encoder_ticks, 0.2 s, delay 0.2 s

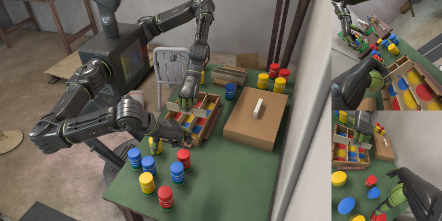R joints 93 77 -73 97 111 -77 -28, 451 -362 181, 0 0 -100, 65 76 0, 96, tips 15 -12 123, 24 105 124, 6 106 125, -10 40 67, -22 39 60. L joints 114 16 -111 101 125 -34 -22, 391 -99 115, 0 -5 -100, 0 100 -5, 0, tips 15 -41 124, 23 -54 125, 6 -54 125, -10 -42 56, -22 -42 51. Torso joints 309. Base. Camera 750 -857 821, -39 65 -65, 89 44 -10
3111,2927,1215,3148,3309,1170,1724,96,15,-12,123,24,105,124,6,106,125,-10,40,67,-22,39,60,3344,2231,782,3202,3468,1663,1803,0,15,-41,124,23,-54,125,6,-54,125,-10,-42,56,-22,-42,51,309,0,0,2048

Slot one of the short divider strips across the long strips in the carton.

3112,2926,1215,3148,3309,1169,1725,96,15,-12,123,23,106,124,6,106,125,-10,40,67,-21,39,60,3346,2171,767,3179,3451,1698,1847,0,17,-62,116,22,-46,121,5,-43,120,-10,-41,57,-21,-42,51,308,0,0,2048
